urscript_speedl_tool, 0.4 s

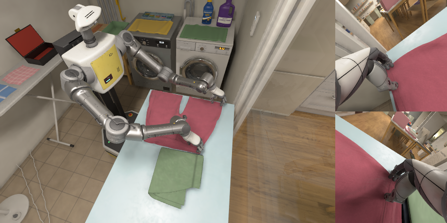R 135 968 458, 2 100 -1, 87 -2 -49, 49, tips 13 19 134, 25 83 135, 6 84 135, -12 84 131. L 344 968 808, 2 100 -1, -95 2 30, 49, tips 13 -18 134, 25 -83 135, 7 -84 135, -12 -84 132. Base. Camera 986, -3 80 61, 100 4 0

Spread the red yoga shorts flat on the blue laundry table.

speedl(in_tool([0.001, -0.009, 0.001, 0.00, 0.00, 0.00]), a=5) # right
rq_move(162) # right
set_thumb([0.002, 0.014, 0.000]) # right
set_index([0.000, -0.014, 0.000]) # right
set_middle([0.000, -0.017, 0.000]) # right
set_ring([0.000, -0.018, 0.000]) # right
speedl(in_tool([0.001, 0.009, 0.002, 0.00, 0.00, 0.00]), a=5) # left
rq_move(166) # left
set_thumb([0.001, -0.016, 0.000]) # left
set_index([0.000, 0.016, 0.000]) # left
set_middle([0.000, 0.018, 0.001]) # left
set_ring([0.000, 0.022, 0.000]) # left
set_base([0.000, 0.000, 0.000])
